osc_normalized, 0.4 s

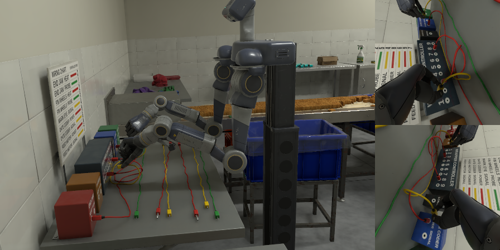R 579 -217 96, 67 -24 -71, 34 94 0, 1, tips 15 36 124, 16 59 125, 7 45 63, -10 43 56, -22 42 51. L 575 147 96, 65 28 -71, -39 92 1, 2, tips 15 -35 124, 16 -58 125, 7 -45 63, -10 -43 56, -22 -42 51. Base. Camera 406 1492 589, -7 -97 -25, -100 8 -5

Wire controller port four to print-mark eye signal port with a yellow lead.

[0.064, 0.231, -0.092, -0.005, 0.000, 0.419, 1.00, 0.000, 0.000, 0.000, 0.000, 0.000, 0.000, 0.000, 0.000, 0.000, 0.000, 0.000, 0.000, 0.000, 0.000, 0.000, 0.074, -0.264, -0.097, -0.007, -0.002, -0.456, 1.00, 0.000, 0.000, 0.000, 0.000, 0.000, 0.000, 0.000, 0.000, 0.000, 0.000, 0.000, 0.000, 0.000, 0.000, 0.000, 0.000, 0.000, 0.000]
